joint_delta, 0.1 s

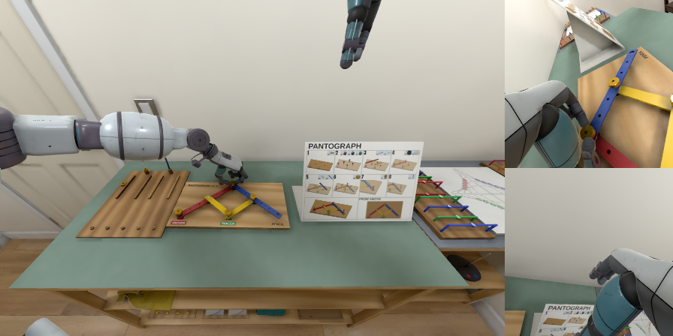R joints 138 29 -73 101 77 -105 74, 688 -14 528, 0 0 -100, 99 -11 0, 119, tips 21 -14 152, 30 130 154, 6 130 155. L joints 122 66 -115 104 109 -38 -34, 680 298 41, -1 -1 -100, -52 86 0, 9, tips 25 -37 133, 26 -78 135, 9 -54 90. Torso joints 451. Base. Camera 210 30 568, 73 27 -63, 35 -94 0

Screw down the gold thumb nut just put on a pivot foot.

R496501498502499502501500t500500500i500500500m500500500 L460470543441613405270491t501493498i501506498m500500496 T503 B500500500
